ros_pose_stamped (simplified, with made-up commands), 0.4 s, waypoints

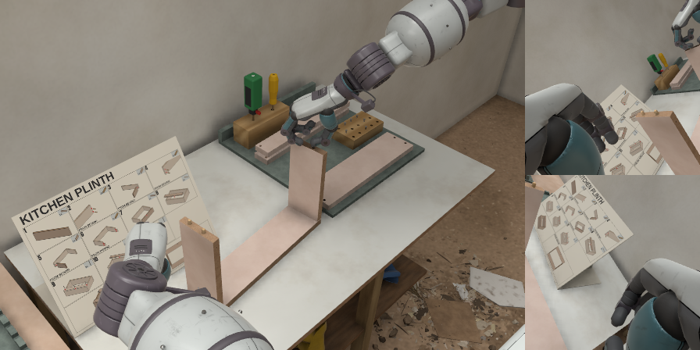R 687 -117 248, 8 0 -100, 90 43 7, 5, tips 24 40 133, 27 76 135, 8 54 92. L 706 419 301, 26 -30 -92, -60 70 -39, 50, tips 21 -23 153, 30 -94 154, 6 -93 155. Base. Camera 189 902 1078, 40 -66 -63, -85 -52 0
right_pose: {position: {x: 0.6875, y: -0.1165, z: 0.2480}, orientation: {x: 0.533, y: 0.845, z: 0.021, w: 0.033}}
right_gripper: {position: 0.0049}
right_thumb: {thumb_x: 0.0236, thumb_y: 0.0398, thumb_z: 0.1334}
right_index: {index_x: 0.0268, index_y: 0.0759, index_z: 0.1354}
right_middle: {middle_x: 0.0081, middle_y: 0.0542, middle_z: 0.0924}
left_pose: {position: {x: 0.7063, y: 0.4192, z: 0.3009}, orientation: {x: -0.342, y: 0.918, z: -0.187, w: 0.071}}
left_gripper: {position: 0.0498}
left_thumb: {thumb_x: 0.0215, thumb_y: -0.0231, thumb_z: 0.1528}
left_index: {index_x: 0.0302, index_y: -0.0935, index_z: 0.1541}
left_middle: {middle_x: 0.0056, middle_y: -0.0931, middle_z: 0.1545}
base: {forward: 0.0000, left: 0.0000, turn_left: 0.000}

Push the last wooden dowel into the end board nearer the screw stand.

right_pose: {position: {x: 0.6875, y: -0.1161, z: 0.2304}, orientation: {x: 0.533, y: 0.845, z: 0.021, w: 0.033}}
right_gripper: {position: 0.0047}
right_thumb: {thumb_x: 0.0236, thumb_y: 0.0399, thumb_z: 0.1334}
right_index: {index_x: 0.0267, index_y: 0.0760, index_z: 0.1355}
right_middle: {middle_x: 0.0080, middle_y: 0.0543, middle_z: 0.0926}
left_pose: {position: {x: 0.7066, y: 0.4194, z: 0.3004}, orientation: {x: -0.342, y: 0.918, z: -0.187, w: 0.071}}
left_gripper: {position: 0.0502}
left_thumb: {thumb_x: 0.0216, thumb_y: -0.0229, thumb_z: 0.1529}
left_index: {index_x: 0.0302, index_y: -0.0939, index_z: 0.1540}
